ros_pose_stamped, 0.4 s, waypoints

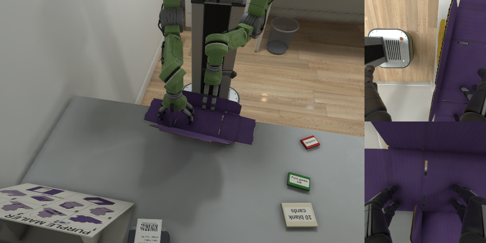R 540 -89 816, -1 0 -100, 0 100 0, 108, tips 19 -62 146, 18 62 146, -18 64 146, -18 -64 146. L 406 42 849, 0 0 -100, 100 -1 0, 126, tips 18 101 127, 18 -100 130, -18 -103 129, -18 102 129. Base. Camera 1117 86 1643, -55 -14 -82, -20 98 -3
right_pose: {position: {x: 0.5399, y: -0.0893, z: 0.8157}, orientation: {x: 0.000, y: -1.000, z: -0.001, w: 0.003}}
right_gripper: {position: 0.1082}
right_thumb: {thumb_x: 0.0186, thumb_y: -0.0623, thumb_z: 0.1460}
right_index: {index_x: 0.0184, index_y: 0.0618, index_z: 0.1459}
right_middle: {middle_x: -0.0184, middle_y: 0.0641, middle_z: 0.1457}
right_ring: {ring_x: -0.0184, ring_y: -0.0643, ring_z: 0.1456}
left_pose: {position: {x: 0.4065, y: 0.0421, z: 0.8495}, orientation: {x: 0.712, y: 0.702, z: -0.001, w: 0.001}}
left_gripper: {position: 0.1261}
left_thumb: {thumb_x: 0.0181, thumb_y: 0.1013, thumb_z: 0.1270}
left_index: {index_x: 0.0184, index_y: -0.1001, index_z: 0.1301}
left_middle: {middle_x: -0.0184, middle_y: -0.1027, middle_z: 0.1289}
left_ring: {ring_x: -0.0184, ring_y: 0.1017, ring_z: 0.1289}
base: {forward: 0.0000, left: 0.0000, turn_left: 0.000}

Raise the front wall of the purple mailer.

right_pose: {position: {x: 0.5355, y: -0.0897, z: 0.8051}, orientation: {x: 0.001, y: -1.000, z: 0.006, w: 0.008}}
right_gripper: {position: 0.0924}
right_thumb: {thumb_x: 0.0186, thumb_y: -0.0589, thumb_z: 0.1467}
right_index: {index_x: 0.0184, index_y: 0.0597, index_z: 0.1476}
right_middle: {middle_x: -0.0184, middle_y: 0.0584, middle_z: 0.1468}
right_ring: {ring_x: -0.0184, ring_y: -0.0528, ring_z: 0.1481}
left_pose: {position: {x: 0.4180, y: 0.0438, z: 0.8468}, orientation: {x: 0.711, y: 0.703, z: 0.001, w: 0.002}}
left_thumb: {thumb_x: 0.0181, thumb_y: 0.0930, thumb_z: 0.1333}
left_index: {index_x: 0.0184, index_y: -0.0927, index_z: 0.1345}
left_middle: {middle_x: -0.0184, middle_y: -0.0952, middle_z: 0.1334}
left_ring: {ring_x: -0.0184, ring_y: 0.0951, ring_z: 0.1331}
base: {forward: 0.0000, left: -0.0001, turn_left: 0.000}
